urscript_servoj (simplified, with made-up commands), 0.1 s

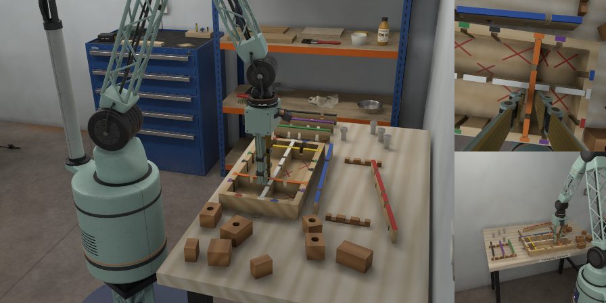R joints 58 18 138 -1 24 8, 285 -409 901, 0 -1 -100, -91 -42 1, 24. Torso joints 21. Base. Camera -787 -1360 1682, 62 65 -44, 71 -71 -4
servoj([1.0079, 0.3222, 2.4002, -0.0185, 0.4161, 0.1417])
rq_move(220)
set_torso([0.021])
set_base([0.000, 0.000, 0.0000])

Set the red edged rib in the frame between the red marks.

servoj([1.0041, 0.2910, 2.3574, -0.0251, 0.4911, 0.1725])
set_base([0.000, 0.000, -0.0003])
